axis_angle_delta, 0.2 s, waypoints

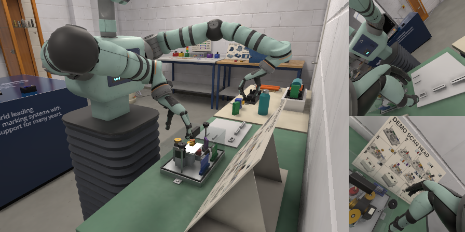R 391 -108 178, 0 0 -100, 98 -21 0, 78, tips 12 -6 105, 20 85 106, 5 84 106. L 511 301 213, 0 0 -100, 95 32 0, 35, tips 13 -15 104, 20 -63 106, 6 -63 105. Base. Camera 715 -652 469, -49 80 -36, 85 52 -2

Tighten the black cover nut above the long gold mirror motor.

right position: -0.8 -0.6 1.1; rotation: 0.00 0.01 1.00 9.0; gripper: 8.1; thumb: 0.0 -0.4 -0.1; index: 0.0 0.4 -0.1; middle: 0.0 0.5 0.0
left position: 0.0 0.0 0.0; gripper: 3.5; thumb: 0.0 0.0 0.0; index: 0.0 0.0 0.0; middle: 0.0 0.0 0.0
base: 0.0 0.0 0.0
